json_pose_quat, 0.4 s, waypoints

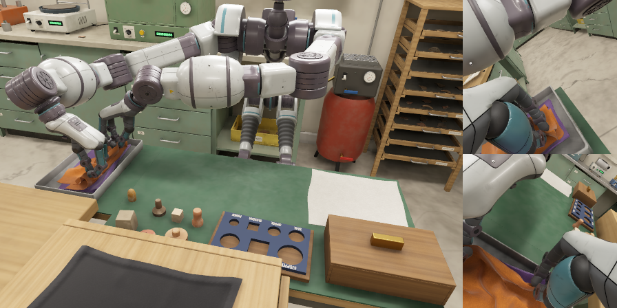R 814 -463 49, -2 -10 -100, 7 99 -10, 0, tips 21 54 151, 32 69 154, 6 64 152. L 660 -452 49, 1 -9 -100, 8 99 -9, 0, tips 21 -54 151, 33 -68 153, 6 -68 153. Camera 1501 22 576, -84 -11 -53, -15 99 3
{"right": {"position": [0.814, -0.463, 0.049], "rotation": [0.006, -0.036, -0.998, 0.049], "gripper": 0.000, "thumb": [0.021, 0.054, 0.151], "index": [0.032, 0.069, 0.154], "middle": [0.006, 0.064, 0.152]}, "left": {"position": [0.660, -0.452, 0.049], "rotation": [0.007, 0.037, 0.998, -0.044], "gripper": 0.000, "thumb": [0.021, -0.054, 0.151], "index": [0.033, -0.068, 0.153], "middle": [0.006, -0.068, 0.153]}}

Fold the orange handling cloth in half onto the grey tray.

{"right": {"position": [0.814, -0.475, 0.073], "rotation": [0.007, -0.036, -0.997, 0.068], "thumb": [0.026, 0.083, 0.137], "index": [0.029, 0.048, 0.145], "middle": [0.007, 0.058, 0.149]}, "left": {"position": [0.659, -0.464, 0.073], "rotation": [0.007, 0.037, 0.996, -0.078], "thumb": [0.026, -0.082, 0.137], "index": [0.029, -0.049, 0.145], "middle": [0.006, -0.059, 0.149]}}
